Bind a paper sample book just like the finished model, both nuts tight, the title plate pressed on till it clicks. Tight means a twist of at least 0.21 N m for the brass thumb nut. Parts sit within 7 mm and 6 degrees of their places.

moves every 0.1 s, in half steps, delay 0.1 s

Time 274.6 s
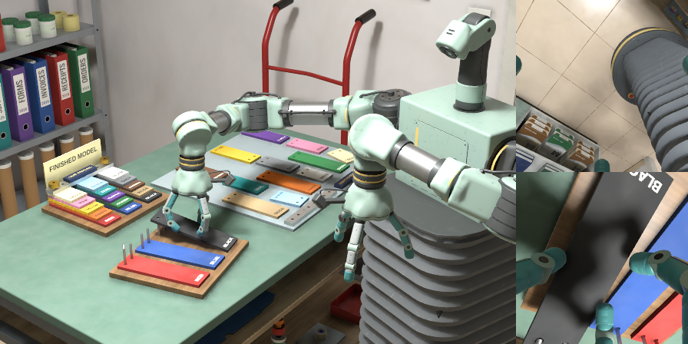C526 R456741670495599491461490409061t500456646i530517646m470522645e494694735 L547703575500600500446500584142t500582647i571459647m429459647e601657532

R503540499m499497501
R500526500501500498500t500503500i503502501m497495501
Rt500500501i508505502m493500500
Rt500497500i512507503m490502500
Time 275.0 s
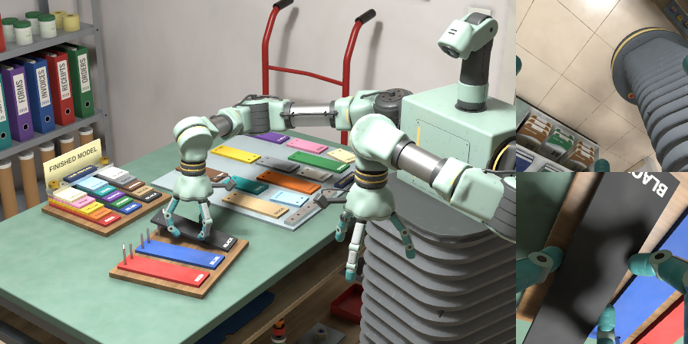C526 R456744670497599490461489408064t500454647i530517643m467523646e494695735 L547703574500600500446500584142t500582647i571459647m429459647e601657532

Ri513508504m490502500
R501520503t500498500i515510505m493501501
Ri516511505m497500500
Ri518512505
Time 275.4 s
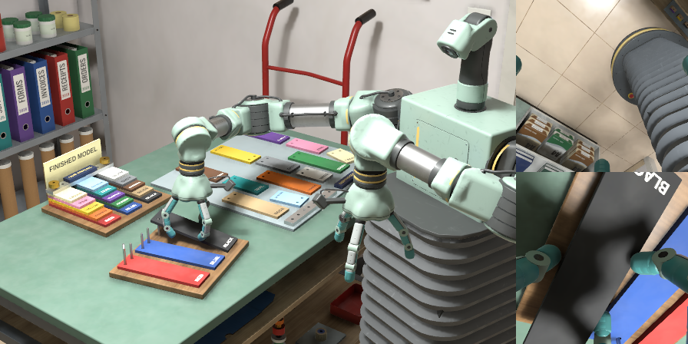C526 R456744670497599489461489409075t500451647i534519643m458525647e494696735 L547703575500600500446500584142t500582647i571459647m429459647e600657532

Rt500498500i521514505m498501500
R503508499t500496499i510506501m497502500
R502492501t500497500i498499499
R504476502t500497500i494496499
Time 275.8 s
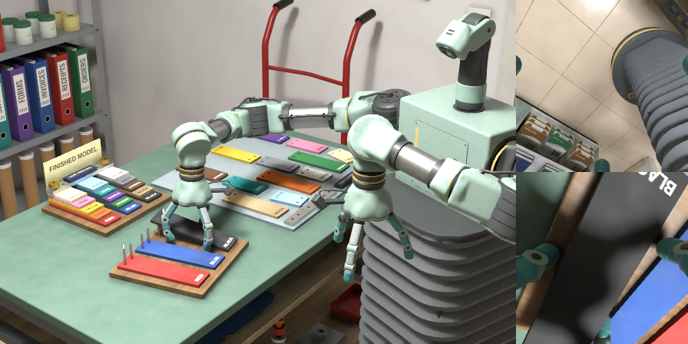C526 R456747670497600491461491408092t500448646i551530647m455526646e494696735 L546703574501600500446500584142t500582647i571459647m429459647e601657532

R504460502
R504450500i497498500
R503450499
R503464499t500501500
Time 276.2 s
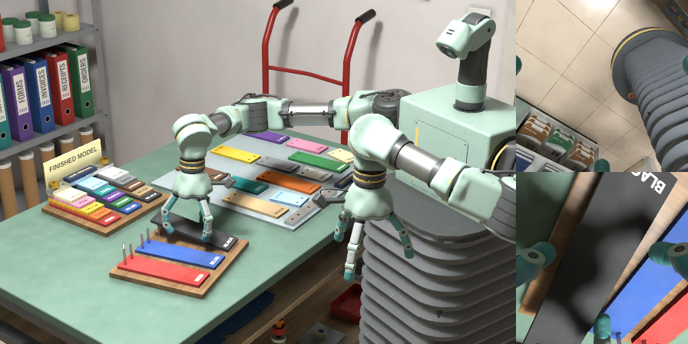C526 R456740670496600491461491408090t500447646i546527647m455526646e494693735 L546703575500600500446500584142t500582647i571459647m429459647e601657532

hold
hold
hold
R503492497509500504500
R508486492518500510500
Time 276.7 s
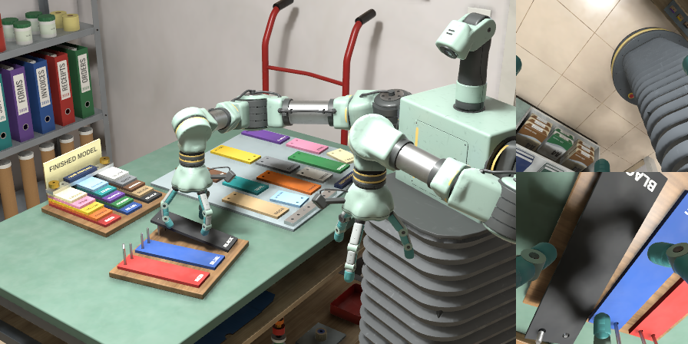C526 R456738670496600491461491408089t500448646i545526647m455526646e494691735 L546703574500600500446500584142t500582647i571459647m429459647e601657532

R509480489525500513500
R510480487526500515500
R509480489527502514500
R509484489525502513500
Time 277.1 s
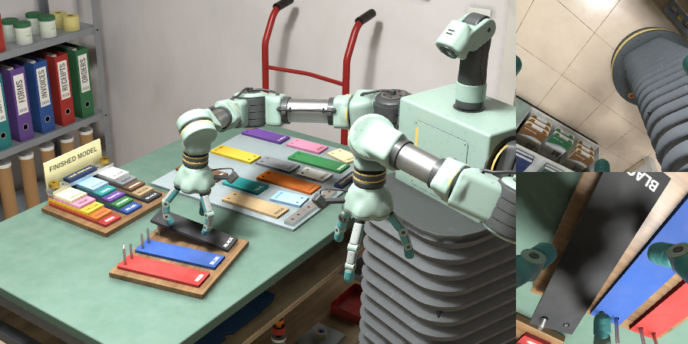C526 R456735669489599505461501408089t500448646i545526647m455526646e491687729 L546703574500600500446500584142t500582647i571459647m429459647e601657532

R508488492518502510500
R504492495
hold
R502496501
